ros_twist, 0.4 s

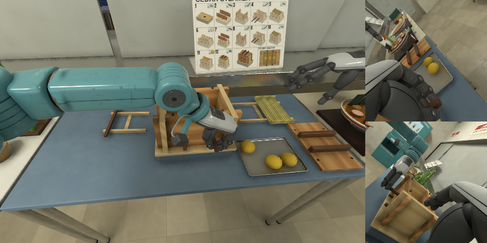R 500 -380 256, 8 40 -91, 18 90 41, 96, tips 15 -12 123, 24 101 126, 7 106 126. L 426 -125 152, 5 -3 -100, -6 100 -4, 7, tips 15 -34 124, 24 -56 125, 6 -57 125. Base. Head -5 45. Camera 177 -8 497, 71 -7 -70, -9 -100 0

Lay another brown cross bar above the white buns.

right_twist: {linear: {x: 0.000, y: 0.000, z: 0.000}, angular: {x: 0.00, y: 0.00, z: 0.00}}
right_gripper: {position: 0.096}
right_thumb: {thumb_x: 0.000, thumb_y: 0.000, thumb_z: 0.000}
right_index: {index_x: 0.000, index_y: 0.000, index_z: 0.000}
right_middle: {middle_x: 0.000, middle_y: 0.000, middle_z: 0.000}
left_twist: {linear: {x: 0.027, y: -0.001, z: 0.000}, angular: {x: 0.00, y: 0.00, z: 0.00}}
left_gripper: {position: 0.000}
left_thumb: {thumb_x: 0.000, thumb_y: 0.000, thumb_z: 0.000}
left_index: {index_x: 0.000, index_y: 0.000, index_z: 0.000}
left_middle: {middle_x: 0.000, middle_y: 0.000, middle_z: 0.000}
cmd_vel: {linear: {x: 0.000, y: 0.000}, angular: {z: 0.000}}
head: {pan: 0.00, tilt: 0.00}
